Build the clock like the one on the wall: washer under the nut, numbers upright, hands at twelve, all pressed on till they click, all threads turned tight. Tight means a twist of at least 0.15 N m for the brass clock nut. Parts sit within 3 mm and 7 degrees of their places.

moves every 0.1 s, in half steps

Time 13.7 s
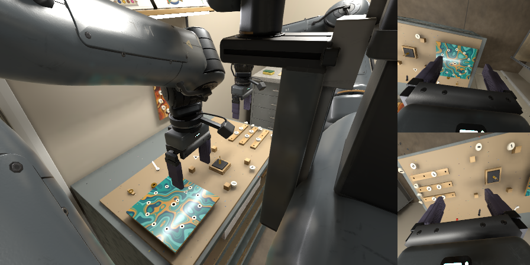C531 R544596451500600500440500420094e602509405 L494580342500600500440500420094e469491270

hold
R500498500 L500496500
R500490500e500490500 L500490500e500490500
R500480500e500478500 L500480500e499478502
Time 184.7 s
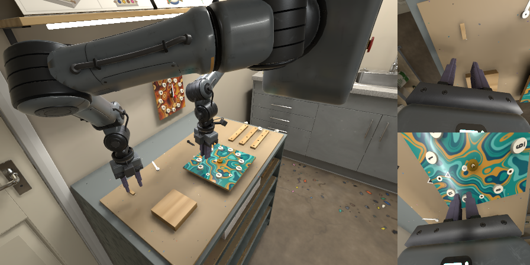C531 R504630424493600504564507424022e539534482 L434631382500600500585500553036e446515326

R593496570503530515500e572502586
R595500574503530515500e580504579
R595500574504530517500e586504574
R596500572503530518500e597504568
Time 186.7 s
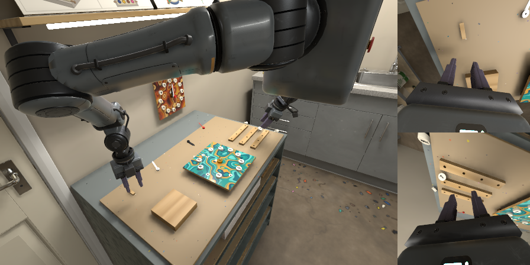C531 R581628483463586534476526407036e644521509 L434631382500600500585500553036e446515326

R559520573505528519500e545484477
R515542560503524518500e502522494
R484552544500518516500e480542502
R476548532500514513500
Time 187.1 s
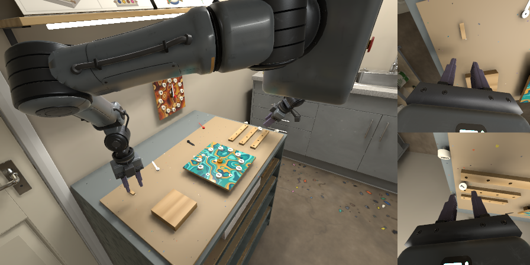C531 R587636496458580543456523413036e648523507 L434631382500600500585500553036e446515326

R483532520499510507500
hold
hold
hold
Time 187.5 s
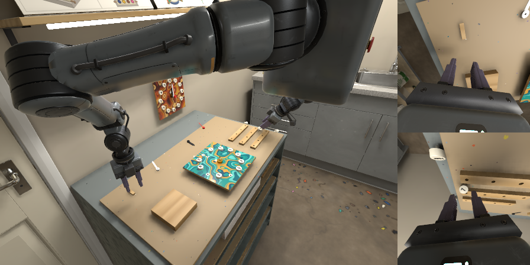C531 R585640499457579544452521415036e646527507 L434631382500600500585500553036e446515326

R497504500
R491518508500496500500
R483530517
R480532517499496502500
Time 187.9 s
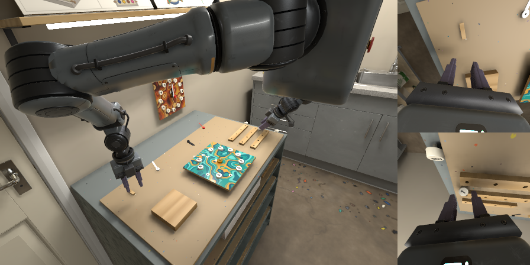C531 R583643501456579544453522414036e644529507 L434631382500600500585500553036e446515326

R484528513
R494516508500500500500
hold
hold
R500500500500500500464
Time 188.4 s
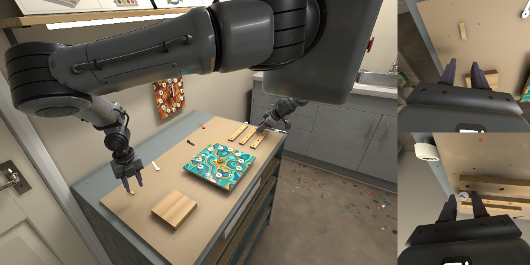C531 R581647503456579543454521414036e642531508 L434631382500600500585500553036e446515326

hold
hold
hold
hold
hold
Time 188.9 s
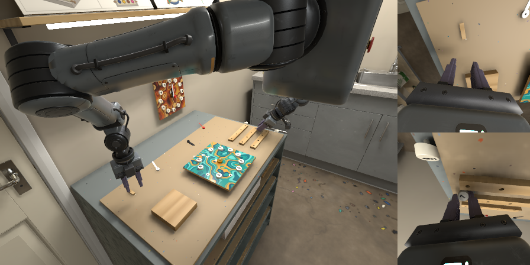C531 R581647503456579543454521414023e642531508 L434631382500600500585500553036e446515326

hold
hold
R504476495501498498500
R506450489501494496500
R505434478502488491500
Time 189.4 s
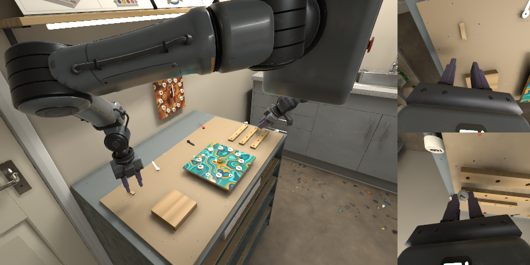C531 R582640501456580542457523413023e645527508 L434631382500600500585500553036e446515326

R492434460502480488500
R469456430501468483500
R447484407501458480500
R436500395502454478500
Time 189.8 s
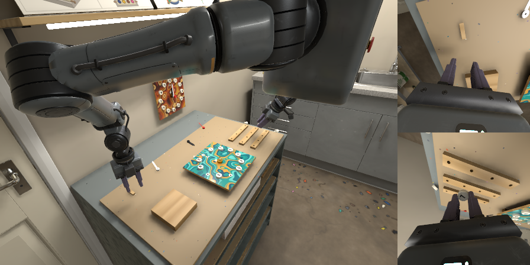C531 R574632485458585532485528405023e646524508 L434631382500600500585500553036e446515326

R436502392502452478500e443554512
R438502394499452479500e433552512
R438502399499456479500e430552509
R451502415500462482500e432544506
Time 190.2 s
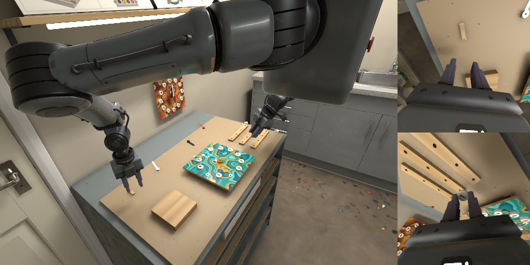C531 R560633462463591519522528407023e633536510 L434631382500600500585500553036e446515326

R463502432500470487500
R468502442500474487500e457540493
R470502442500476487500e463552482
R473502449500478490500e462558474
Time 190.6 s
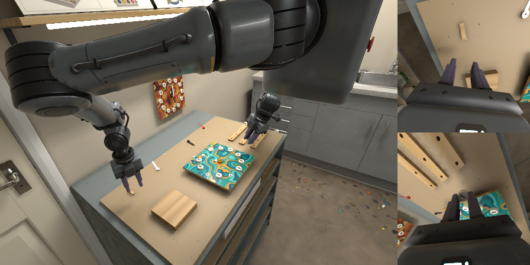C531 R552633449468594513543526413023e622545509 L434631382500600500585500553036e446515326

R476502451500478490500e464572462
R476502454502478488500e461584447
R477504455502478488500e454586433
R481504461500482490500e448570441
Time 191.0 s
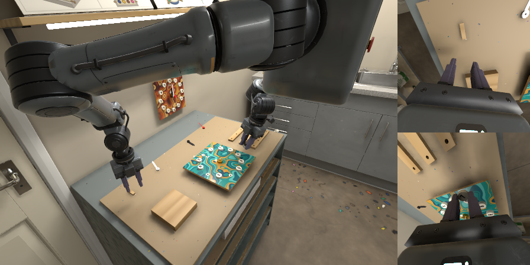C531 R547633439473596508558523422023e613561498 L434631382500600500585500553036e446515326

R484504469500486490500e441546459
R485502472501486493500e427522476
R483500468499486494500e388486506
R486502473501486493500e371462520
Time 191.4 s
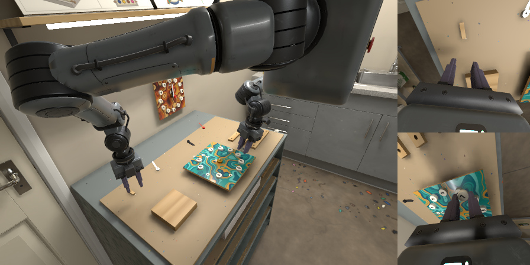C531 R543633432476597506566520428023e595566494 L434631382500600500585500553036e446515326

R485502480502488491500e389460509
R488502474502488491500e410472496
R474502450500478490500e387468474
R454500420501464483500e346454445
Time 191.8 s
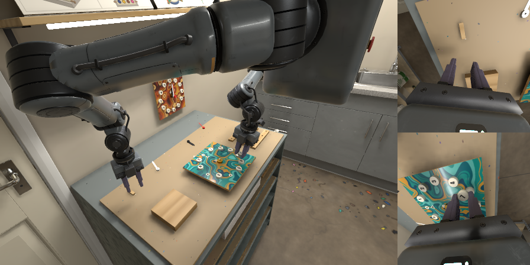C531 R538634423483598504577516439023e571558493 L434631382500600500585500553036e446515326

R443500403501456477500e331436419
R443500400501454477500e346424403
R456508422500458482500e390434416
R473520449496464486500e439458445
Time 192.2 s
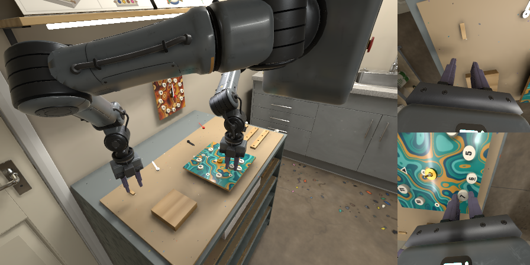C531 R527635404497600502594503467023e539544474 L434631382500600500585500553036e446515326

R488524474495476491500e473478473
R496518492e487488487
R500510497e494492495
hold
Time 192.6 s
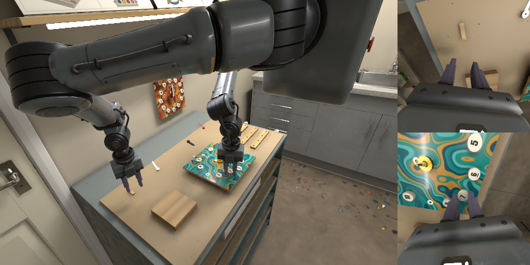C531 R526638402500600500597500474023e535540470 L434631382500600500585500553036e446515326

R500500500500498500500
hold
R502500501500500500500
R500502500
R500504500
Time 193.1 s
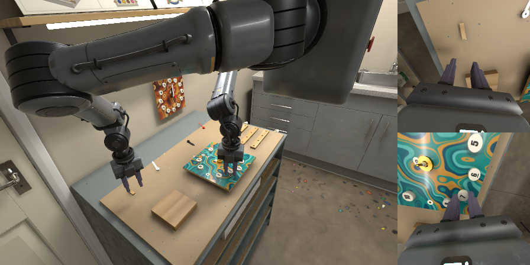C531 R526639403500600500597500475023e535540470 L434631382500600500585500553036e446515326

R503508500500494500500
R503510500500482500500
R500510500500476500500
R500512500500476500500
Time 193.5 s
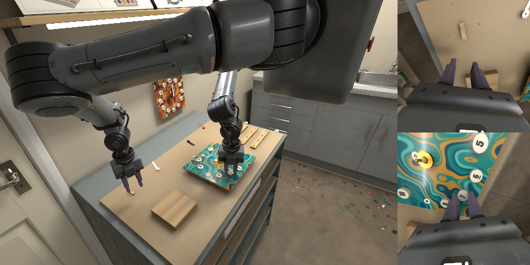C531 R526641402500600500599500486023e535541469 L434631382500600500585500553036e446515326

R502508501500482500500
hold
hold
R500504500500500500510
R500504500500500500508
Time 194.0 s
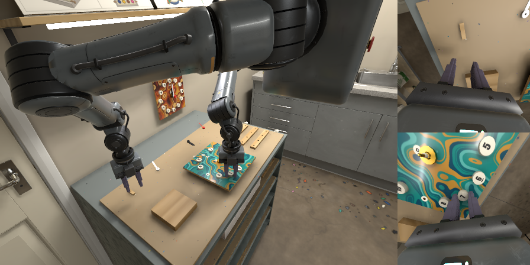C531 R526641402500600500600500494023e534540469 L434631382500600500585500553036e446515326

hold
hold
hold
hold
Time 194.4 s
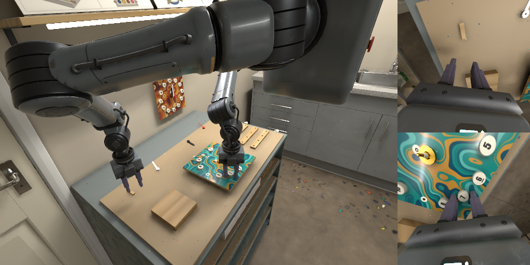C531 R526642402500600500600500494031e534540468 L434631382500600500585500553036e446515326

R502496501
R502486507
R501480511
R498488509
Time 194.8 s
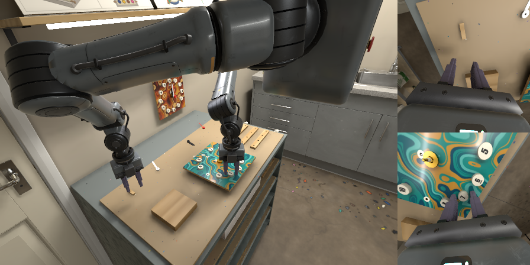C531 R527639404500600500600500494031e535539470 L434631382500600500585500553036e446515326

hold
hold
R500500500500500500481
hold
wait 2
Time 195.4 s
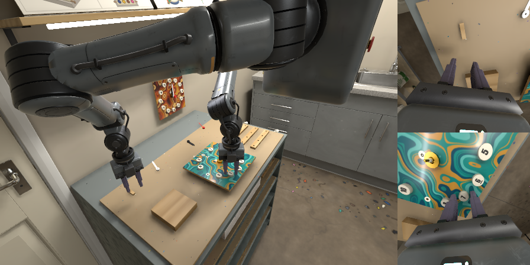C531 R526639404500600500600500494027e535539471 L434631382500600500585500553036e446515326

hold
hold
R500502500
R500512500
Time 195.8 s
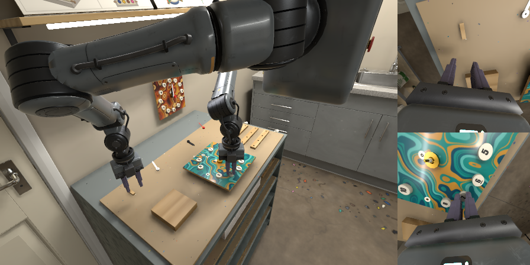C531 R526640404500600500600500494012e535539471 L434631382500600500585500553036e446515326

R500522500
R501526498
R500532500
R500534500
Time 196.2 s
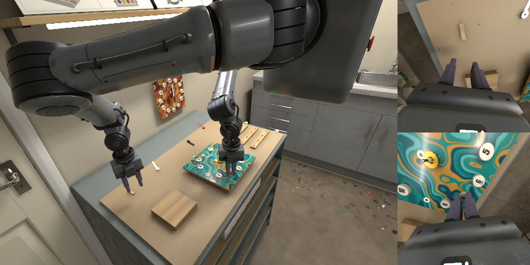C531 R526640404500600500600500494012e535540470 L434631382500600500585500553036e446515326

hold
hold
R500510500
R502486501499500502524
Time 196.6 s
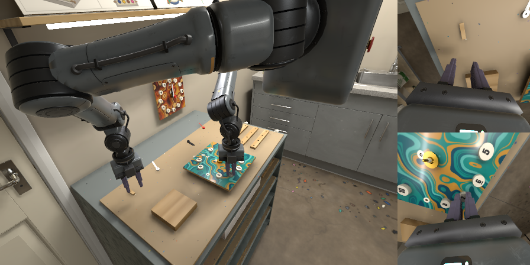C531 R526640404500600500600500494012e535540470 L434631382500600500585500553036e446515326

R504462508496498502500
R506450521493494502500e505462544
R517468558490490502500
R528488591486488504500
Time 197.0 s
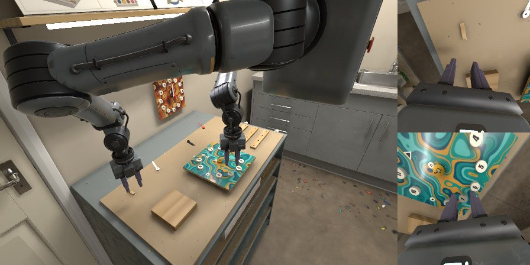C531 R529632413499600494600501500036e538534481 L434631382500600500585500553036e446515326

R536502610483488504500
R536508613483486504500
R534510612485486503500e619466601
R534510612485488503500e620460584
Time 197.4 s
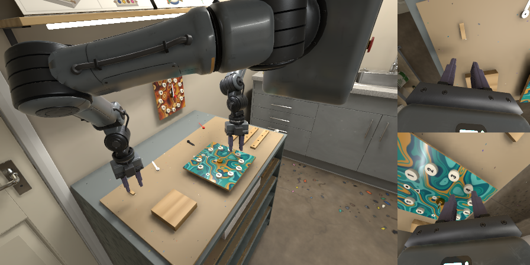C531 R537634438497598482599505509036e562527506 L434631382500600500585500553036e446515326

R534510612485488506500e637476570
R536510613485486506500e637486551
R537512612485486506500e632492535
R533510613485486506500e613490521
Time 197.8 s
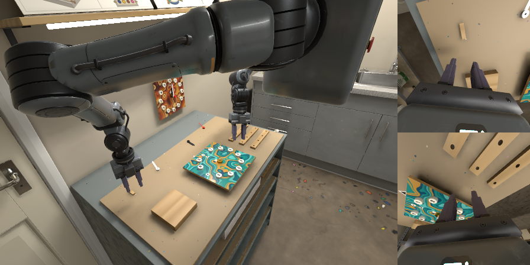C531 R545636462495595470598510518036e591523518 L434631382500600500585500553036e446515326

R538510614486488504500
R536510613486488504500
R536510610486486504500
R534508612485486506500
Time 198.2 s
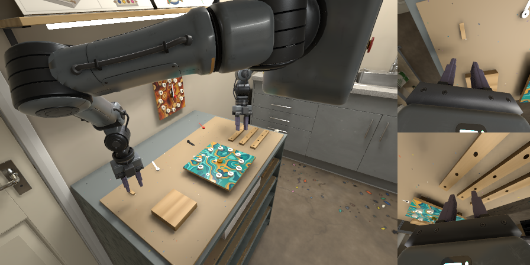C531 R553638487496591459595516526036e606520520 L434631382500600500585500553036e446515326

R534508612485488506500
R536510613485488503500
R537510612485486503500
R534508609486486504500e461528494
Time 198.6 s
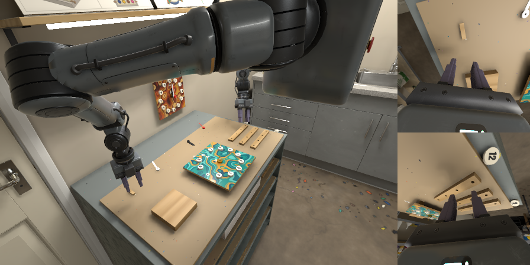C531 R561640512497585448592523533036e605520520 L434631382500600500585500553036e446515326

R534510603486488504500
R531510594487490503500
R522512573491490505500
R516516550491492505500
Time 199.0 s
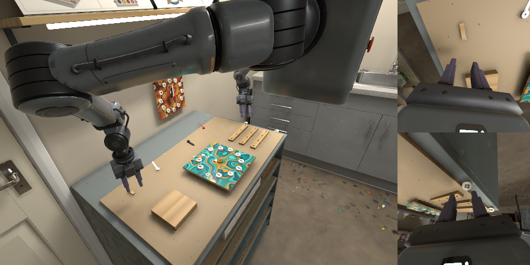C531 R567642530498580440588530537036e590530516 L434631382500600500585500553036e446515326

R511516525493494502500
hold
hold
R500516490503498500500
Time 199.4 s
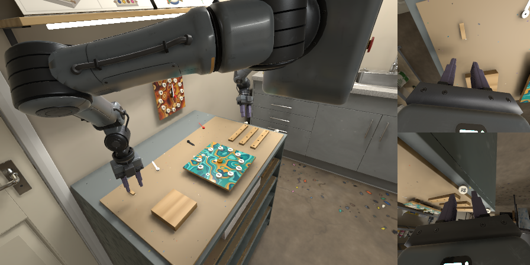C531 R568644532499579438587531538036e585536513 L434631382500600500585500553036e446515326

R499532479503496500500
R500534474
R501526480
R500514490
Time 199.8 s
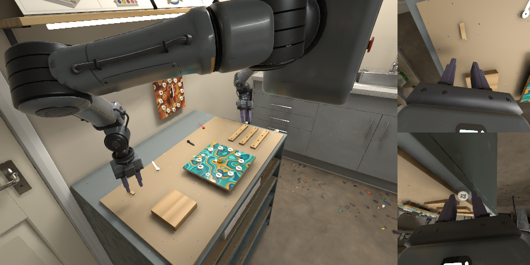C531 R568650527501579439587530540036e585538512 L434631382500600500585500553036e446515326

hold
hold
R500500500500500500464
hold
R500500500
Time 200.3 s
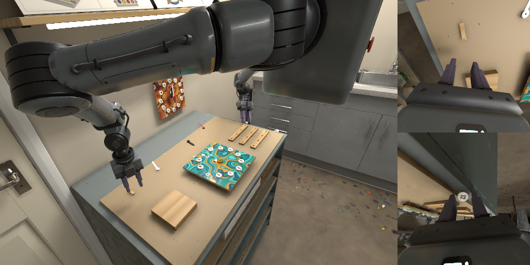C531 R568650527500579439587530540029e585539512 L434631382500600500585500553036e446515326

hold
hold
hold
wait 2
R502488501
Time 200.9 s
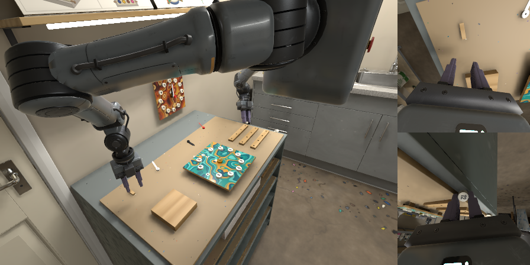C531 R568650527501579439587530540023e585539512 L434631382500600500585500553036e446515326

R500472503
R501458508503496503500e517462520
R498448509503492505500e525456520
R488434498504484511500e539444525
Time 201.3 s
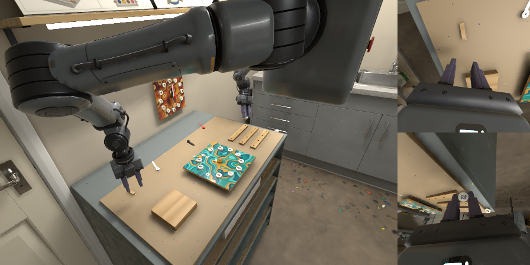C531 R567640528500581441584532544023e590531516 L434631382500600500585500553036e446515326

R476430482507472516500
R456456450512460523500
R436486418515452528500
R427500403517450530500
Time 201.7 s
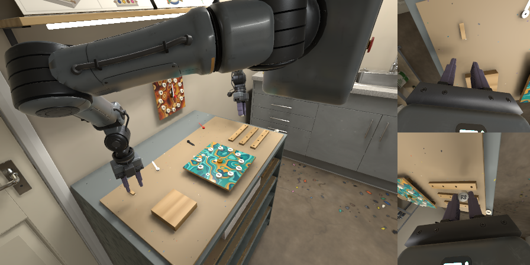C531 R556633515502587450559539571023e600519520 L434631382500600500585500553036e446515326

R424502403517450530500
R426502405515448528500
R427502403515446526500
R429502404515446523500
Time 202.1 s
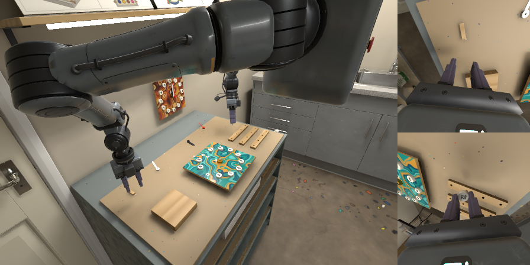C531 R540633494502593463517537591023e596518520 L434631382500600500585500553036e446515326

R427502406516444521500e424500489
R427500406517444520500e413498482
R427500406517444520500e407500475
R427502406517444517500
